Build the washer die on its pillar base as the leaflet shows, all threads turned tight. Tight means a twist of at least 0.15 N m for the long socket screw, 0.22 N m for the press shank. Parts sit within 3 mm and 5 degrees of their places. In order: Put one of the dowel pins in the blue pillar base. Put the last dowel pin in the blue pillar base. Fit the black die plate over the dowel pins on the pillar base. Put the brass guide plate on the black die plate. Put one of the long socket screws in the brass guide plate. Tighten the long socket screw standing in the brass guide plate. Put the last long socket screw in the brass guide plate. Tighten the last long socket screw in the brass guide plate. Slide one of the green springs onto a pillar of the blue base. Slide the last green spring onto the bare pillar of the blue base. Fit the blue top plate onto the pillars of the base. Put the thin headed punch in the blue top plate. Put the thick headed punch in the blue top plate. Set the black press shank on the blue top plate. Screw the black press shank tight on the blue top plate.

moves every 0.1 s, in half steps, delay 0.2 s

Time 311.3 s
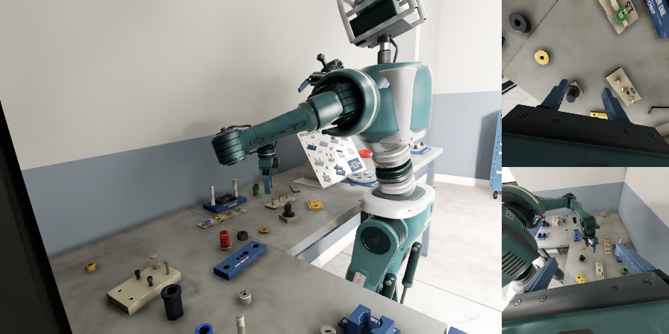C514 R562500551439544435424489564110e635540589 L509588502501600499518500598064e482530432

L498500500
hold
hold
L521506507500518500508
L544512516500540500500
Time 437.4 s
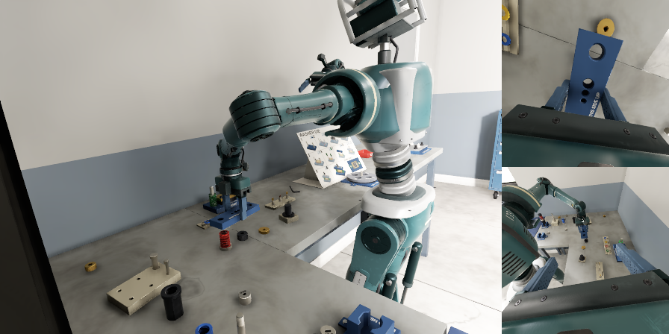C514 R562500551439544435424489564110e635540589 L479590460501600499575499434056e496512392

L487476607500504500500
L487474605
L489476604502504500500
L487476605
L487476605502504500500
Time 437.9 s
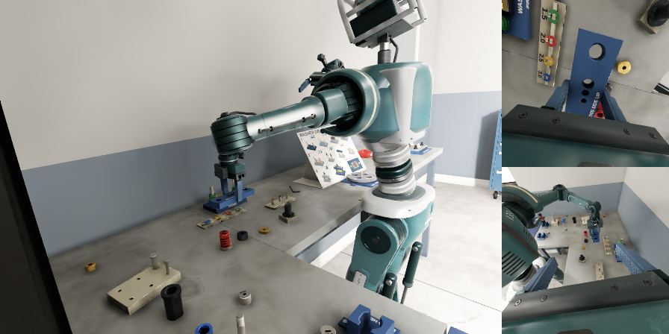C514 R562500551439544435424489564110e635540589 L475586490501600499573499431056e484521416

L487474605
L489474604500504502500
L489476602500504502500
L487480601502504500500
L487486591502504500500
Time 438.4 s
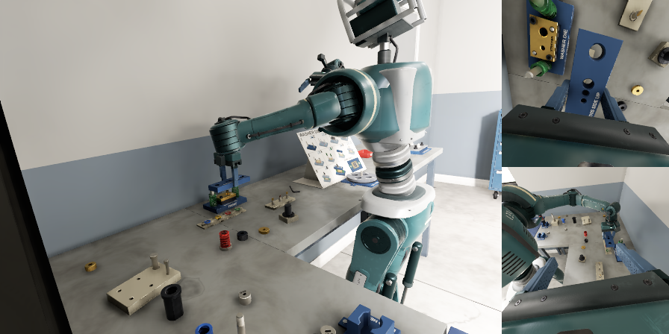C514 R562500551439544435424489564110e635540589 L471582519501600499570499429056e481525445

L491498561
L498510530
L499508510
L499500504
L500494502
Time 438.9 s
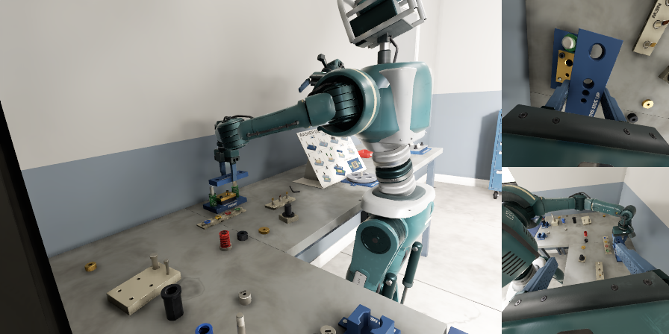C514 R562500551439544435424489564110e635540589 L469585534501600499569499428056e483526460

hold
hold
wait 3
L502490498
L504488499
hold
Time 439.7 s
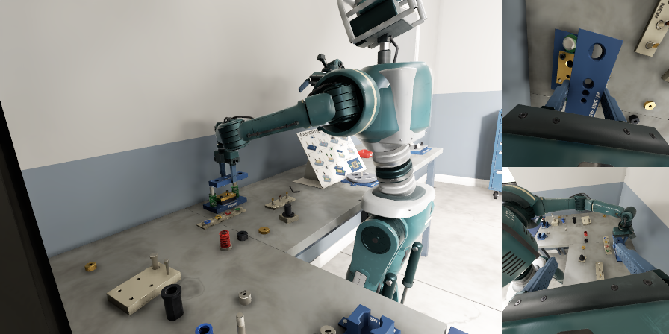C514 R562500551439544435424489564110e635540589 L469585534500600499569499428056e484526460

hold
hold
L484492516
L469496532
L466500538500500500500
L471502532
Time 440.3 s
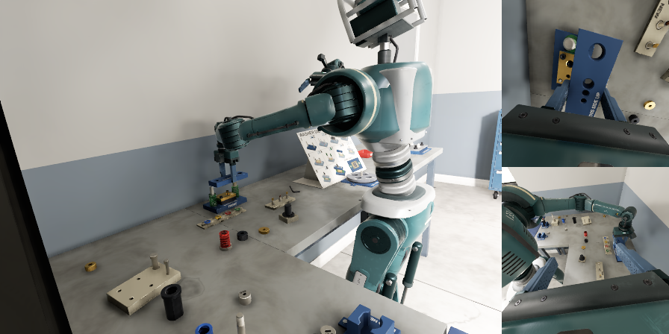C514 R562500551439544435424489564110e635540589 L467585536501600499569499428056e485526465

L484500516
L495498503
L502498498
L502502500
L502512500
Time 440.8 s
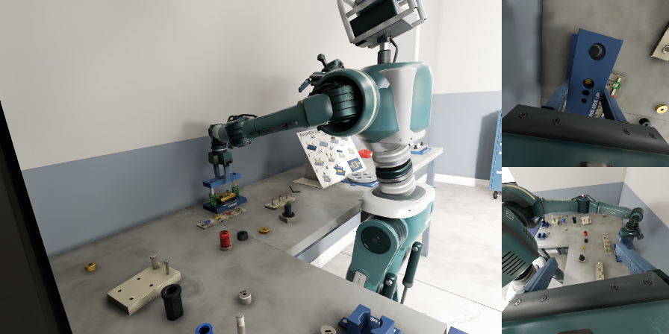C514 R562500551439544435424489564110e635540589 L461588542501600499569499427056e488526472

L502520500
L502526498
L502522498
L502512498
L502500498
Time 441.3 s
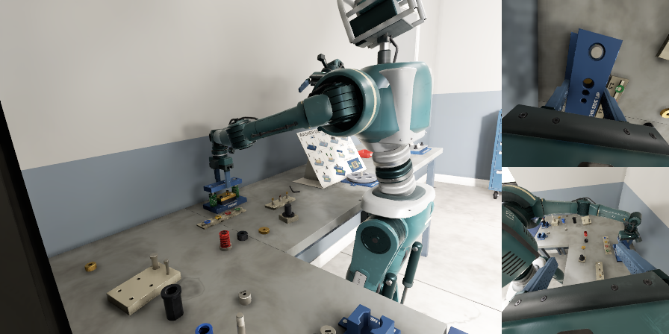C514 R562500551439544435424489564110e635540589 L461595542500600499569499427056e489529473

hold
L502494498498500500500
hold
hold
L500492498
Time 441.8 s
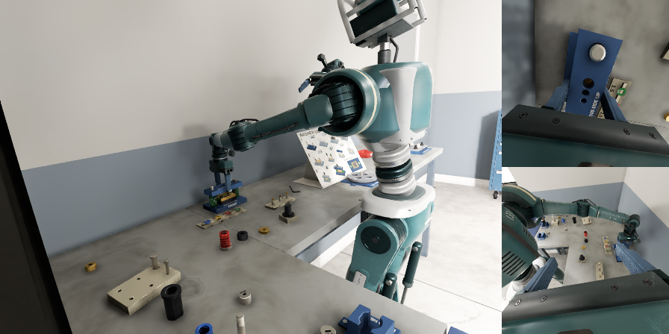C514 R562500551439544435424489564110e635540589 L461597542501600500569499427056e489530473

L500498498498500502510
L500498498498500502508
hold
hold
hold
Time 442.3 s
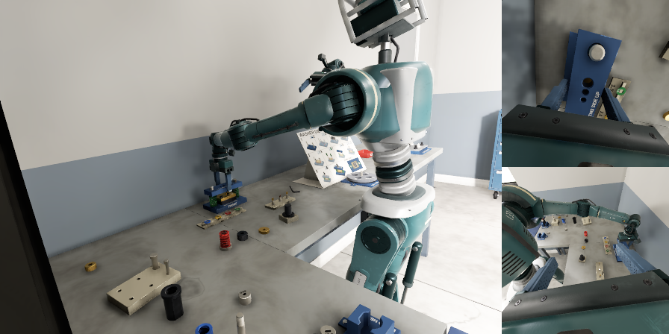C514 R563500551438544435424489564110e635540589 L462596542501600500569499427064e489529473

hold
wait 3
L498502500
hold
L500502500
hold
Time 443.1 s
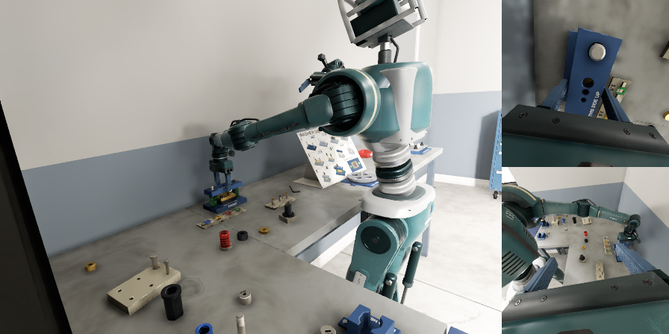C514 R563500551438544435424489564110e635540589 L461597542500600499569499427064e490529474

hold
L500492500
L500482500
L500474500
L499470496500496500462
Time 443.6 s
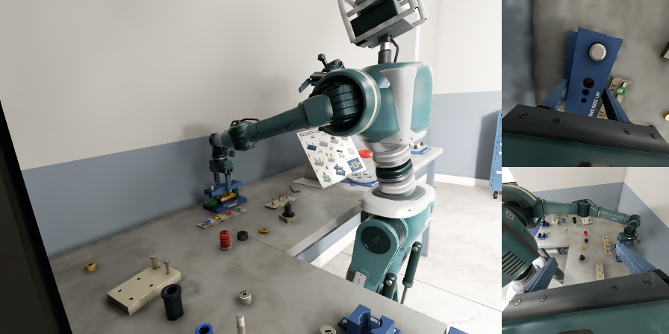C514 R563500551438544435424489564110e635540589 L461596542500600499569499427064e489529473

L494462475500482502500
L488460446499464504500
L483474421499448506500
L481490406499438506500
L480496400499434506500
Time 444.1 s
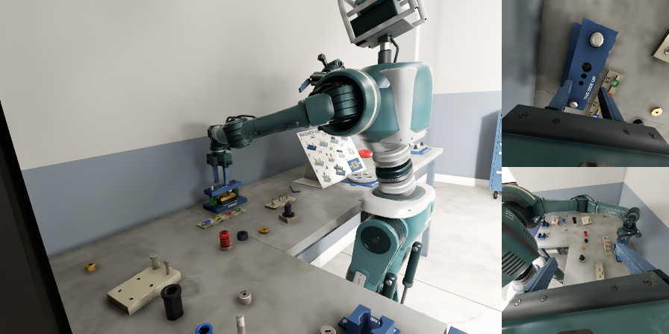C514 R563500551438544435424489564110e635540589 L459586533498600499582501442041e483525460

L480498398497432506500
L480498398499430508500
L480498400501432508500
L480498398501432508500
L480498398501432510500
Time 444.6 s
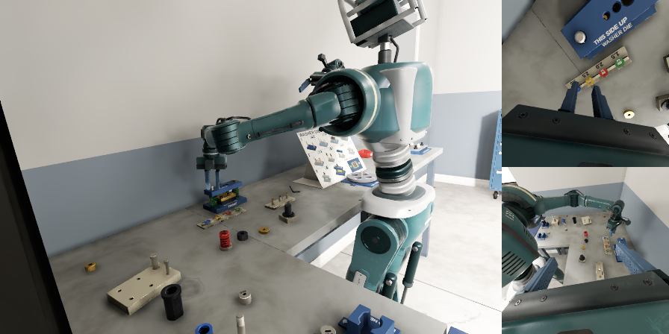C514 R563500551438544435424489564110e635540589 L454585506493600495600507502026e481524434

L480498398503432510500
L480498400503434510500
L478496398505434511500
L480498398506434511500
L480498400506434513500
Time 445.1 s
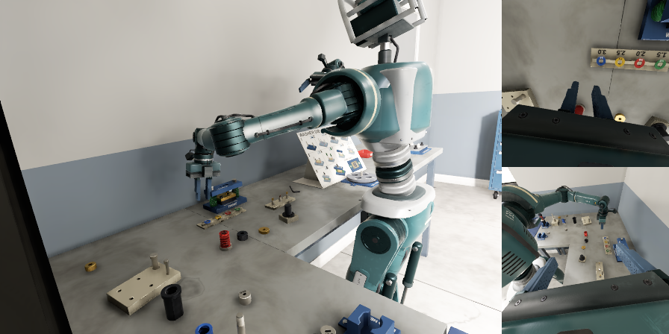C514 R563500551438544435424489564110e635540589 L448585477487599491577515562026e485520411

L480496400506432513500
L480496400506434513500
L480498398508434513500
L480498400510434514500
L480498398510434516500
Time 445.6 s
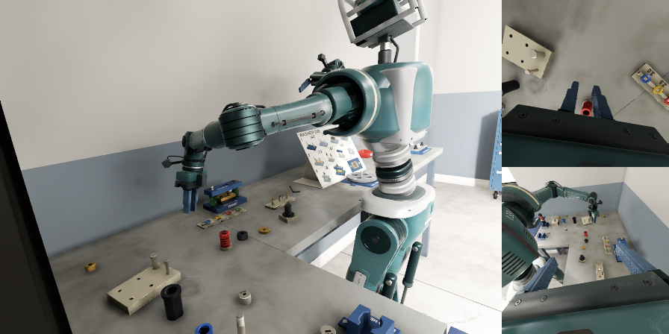C514 R563500551438544435424489564110e635540589 L442584449481598488522516596026e495512393

L480498400510436516500
L480502402510438516500
L484518413510444514500e524488475
L486534429508454511500
L490542458505472507500
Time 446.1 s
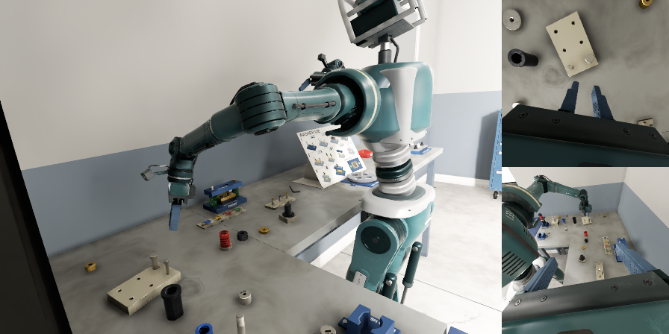C514 R563500551438544435424489564110e635540589 L437584421476596484460505591026e504505383

L498540484500490502500
L500524498
L500508500500500500500
hold
hold
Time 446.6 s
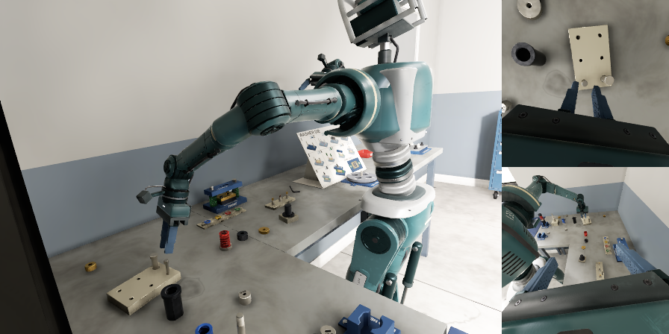C514 R563500551438544435424489564110e635540589 L435593413475595483444500583026e503506384

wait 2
L496518497
L494534497500502500500
L494536497
L495528495
L498516498
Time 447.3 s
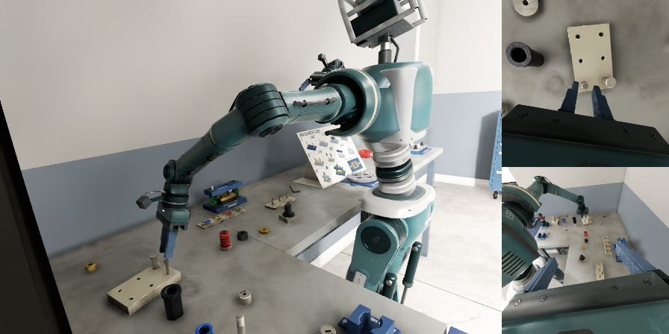C514 R563500551438544435424489564110e635540589 L434598413475595483444500583026e501507385

hold
hold
L500498500500500500474
hold
hold
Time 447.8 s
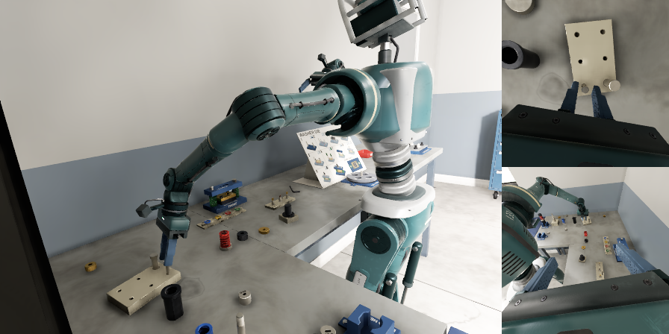C514 R563500551438544435424489564110e635540589 L434601413475595483445500583025e501508386

hold
hold
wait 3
L500492500
L500484500
L500476500
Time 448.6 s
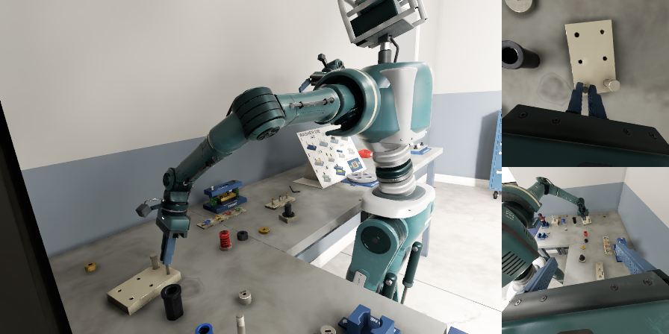C514 R563500551438544435424489564110e635540589 L434600413475595483445500583012e501508386

L501470506
L506460527500506500500
L510452554500512500500
L517462581500516500500
L520476600500520498500
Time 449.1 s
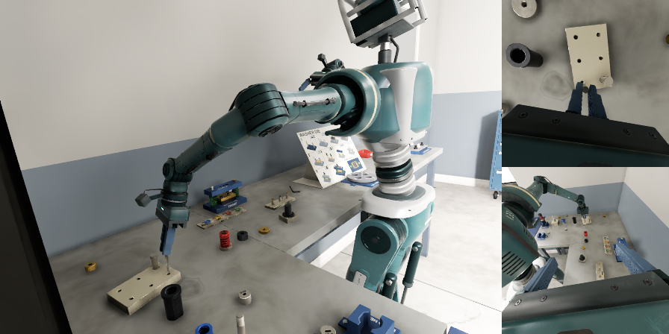C514 R563500551438544435424489564110e635540589 L435592417474595484447500585012e503506384

L519484604500520498500
L519484606500520498500
L521484606500520498500
L521484606500522498500
L521486606500522500500
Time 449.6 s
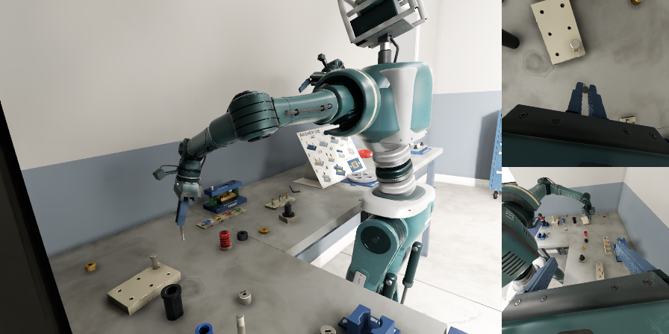C514 R563500551438544435424489564110e635540589 L440585444473596489464501593012e495512392

L519484604502520500500
L521484604502520498500
L521484606500522498500e469518564
L519484604500522500500e470514570
L519484604500520502500e473512575
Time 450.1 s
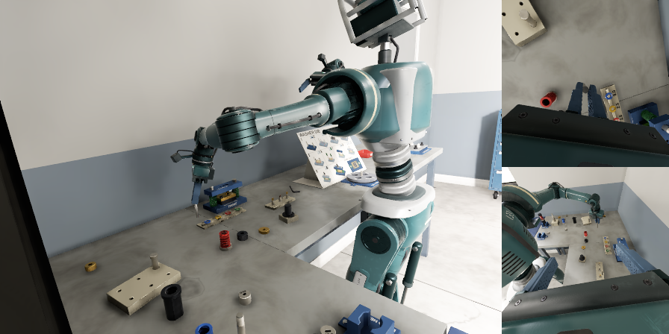C514 R563500551438544435424489564110e635540589 L447581474473596495484500599012e486519408

L523484606502520502500e476512581
L521484604502522502500e482514580
L521484604500522502500e486510583
L521482606500520500500e491508590
L521482606500520500500e495502588
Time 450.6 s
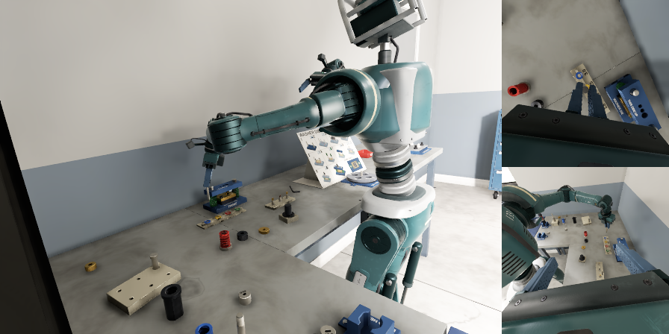C514 R563500551438544435424489564110e635540589 L452576503471596501504500600012e480522430

L522486602502522502500e501502589
L522488602502522502500e508504588
L519492594502518502500e511498580
L511508562500512502500
L506518531500506500500
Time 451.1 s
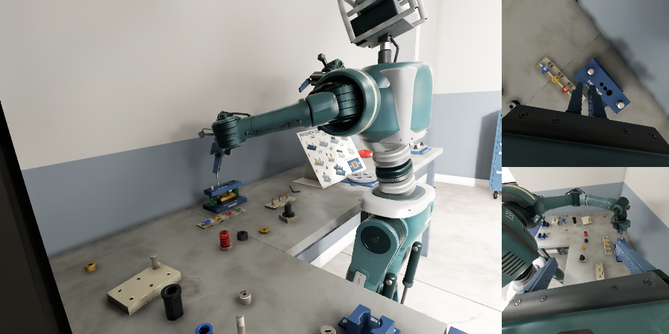C514 R563500551438544435424489564110e635540589 L458572532471595507524500597012e482522455

L502518512502504500500
L501510506
hold
hold
hold
